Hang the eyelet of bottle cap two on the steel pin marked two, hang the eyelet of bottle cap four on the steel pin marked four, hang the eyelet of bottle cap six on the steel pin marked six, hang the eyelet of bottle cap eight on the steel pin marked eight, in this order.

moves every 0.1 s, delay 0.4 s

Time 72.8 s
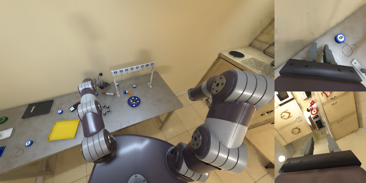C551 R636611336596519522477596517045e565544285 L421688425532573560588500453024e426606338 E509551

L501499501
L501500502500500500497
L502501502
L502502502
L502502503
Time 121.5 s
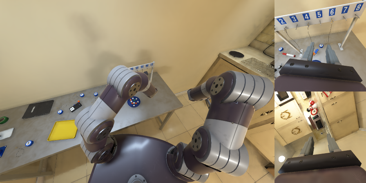C551 R636612337596519522477596517045e565545286 L504634382476548584594532509041e490553301 E509551

L458514480491519522500
L458514480492519522500
L459513480492520522496
L459513481493520521500
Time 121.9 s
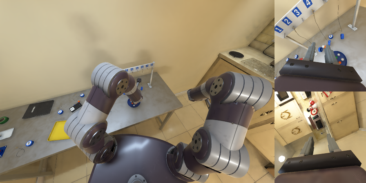C551 R636612337596519522477596517045e565546286 L486641373482553583577559478034e481548298 E509551

L459513481493520521500
L460513482494521521500
L460513484495522521495
L459514486495522521500
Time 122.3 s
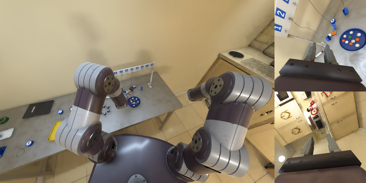C551 R636612337596519522477596517045e565546286 L469647365489558580545575451030e470547298 E509551

L458514487495522520500
L458514489496522520500
L459514489496522520496
L459514489497523520500
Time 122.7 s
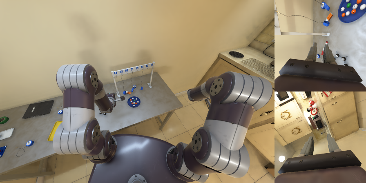C551 R636612337596519522477596517045e565546286 L452653358496563578502578437025e457548299 E509551

L459514489497523520500
L460514489498523519500
L461514489498524519495
L461514489499524519500
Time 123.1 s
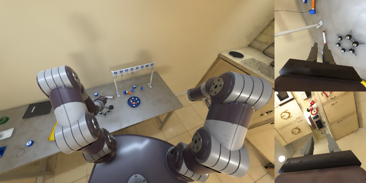C551 R636612337596519522477596517045e565546286 L435659353503567574460569440021e441551300 E509551

L461514488499524518500
L462514489500524518500
L464515491500525518500
L468515497500525518500
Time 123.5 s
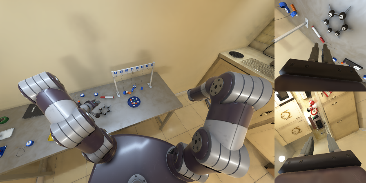C551 R636612337596519522477596517045e565546286 L418665349511570570424551460016e425556298 E509551

L472515504501524517500
L479515515502523515500
L485516526502522514500
L490516537502518512500
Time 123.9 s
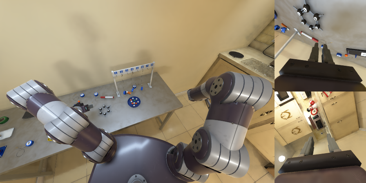C551 R636612337596519522477596517045e566546286 L402672345518573566405529493016e412563295 E509551

L494516543502513509500
L497514540502508505500
L498511534501504503500
L499506525
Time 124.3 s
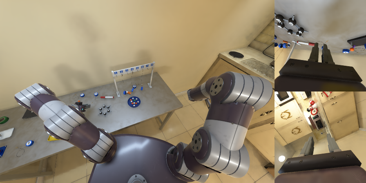C551 R636612337596519522477596517045e566546286 L394679353524576561404508527016e406572300 E509551

L500503516
L501500507
hold
hold
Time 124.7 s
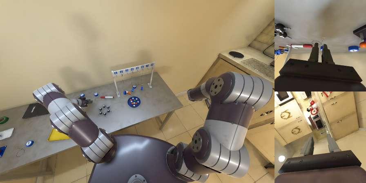C551 R636612337596519522477596517045e566546285 L391686369525577559408501539016e405582310 E509551

hold
L501499500
hold
L501499500
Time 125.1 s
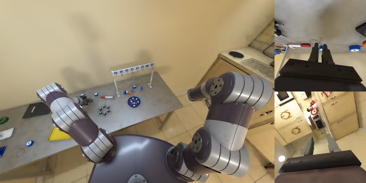C551 R636612337596519522477596517045e566546285 L391686372525577559407501538016e405584312 E509551

L501501500500501500500
L502503500
L502503501501501500500
L502503501501501501500
L501504501500502501500
L501504501
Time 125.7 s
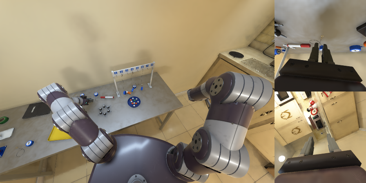C551 R636612337596519522477596517045e565546286 L391687372525577559408501539016e405584313 E509551

L501504501500501500500
L502504500
L502503500500501500500
L501503500
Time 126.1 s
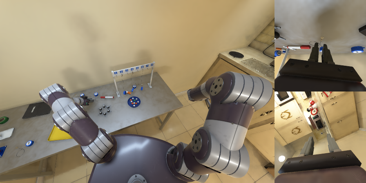C551 R636612337596519522477596517045e565546286 L392689373526577559409500541016e405586313 E509551

L500502500
L500502499
L501501499
L501502499
